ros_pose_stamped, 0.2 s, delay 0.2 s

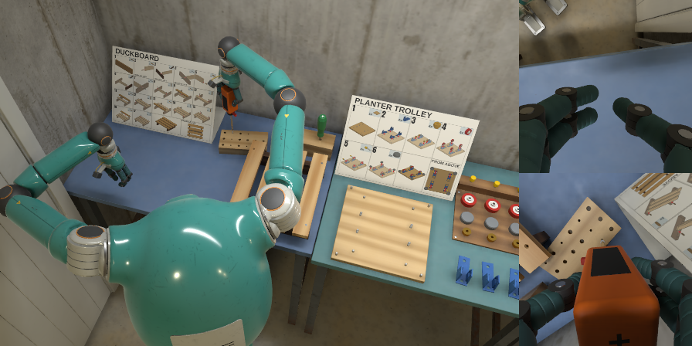R 606 -222 219, 4 4 -100, 90 43 5, 35, tips 0 -23 143, 12 29 147, -12 29 147. L 422 200 131, 2 0 -100, 66 75 1, 13, tips 0 15 146, 12 -14 147, -12 -14 147. Base. Camera -622 -39 1483, 57 -13 -81, -24 -97 -1
right_pose: {position: {x: 0.6055, y: -0.2221, z: 0.2194}, orientation: {x: 0.533, y: 0.846, z: 0.026, w: 0.005}}
right_gripper: {position: 0.0350}
right_thumb: {thumb_x: 0.0000, thumb_y: -0.0233, thumb_z: 0.1432}
right_index: {index_x: 0.0115, index_y: 0.0286, index_z: 0.1469}
right_middle: {middle_x: -0.0115, middle_y: 0.0290, middle_z: 0.1468}
left_pose: {position: {x: 0.4217, y: 0.2000, z: 0.1315}, orientation: {x: 0.350, y: 0.937, z: 0.004, w: 0.007}}
left_gripper: {position: 0.0127}
left_thumb: {thumb_x: 0.0000, thumb_y: 0.0154, thumb_z: 0.1455}
left_index: {index_x: 0.0115, index_y: -0.0143, index_z: 0.1466}
left_middle: {middle_x: -0.0115, middle_y: -0.0145, middle_z: 0.1466}
base: {forward: 0.0000, left: 0.0000, turn_left: 0.000}

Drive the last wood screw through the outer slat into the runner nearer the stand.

right_pose: {position: {x: 0.5904, y: -0.2283, z: 0.2647}, orientation: {x: 0.520, y: 0.854, z: 0.027, w: 0.005}}
right_gripper: {position: 0.0202}
right_thumb: {thumb_x: 0.0000, thumb_y: 0.0115, thumb_z: 0.1253}
right_index: {index_x: 0.0115, index_y: -0.0025, index_z: 0.1349}
right_middle: {middle_x: -0.0115, middle_y: -0.0027, middle_z: 0.1353}
left_pose: {position: {x: 0.4209, y: 0.2004, z: 0.1320}, orientation: {x: 0.350, y: 0.937, z: 0.004, w: 0.007}}
left_gripper: {position: 0.0130}
left_thumb: {thumb_x: 0.0000, thumb_y: 0.0156, thumb_z: 0.1459}
left_index: {index_x: 0.0115, index_y: -0.0144, index_z: 0.1467}
left_middle: {middle_x: -0.0115, middle_y: -0.0144, middle_z: 0.1462}
base: {forward: -0.0002, left: -0.0001, turn_left: 0.000}
